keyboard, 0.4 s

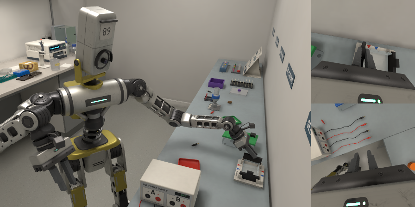R -238 519 573, 39 90 -21, -48 0 -88, 24. L 530 752 1070, 66 69 -30, -41 0 -91, 11. Base. Camera 833, 1 41 91, 100 -3 0

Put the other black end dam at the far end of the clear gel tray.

L> d1 f7 x11
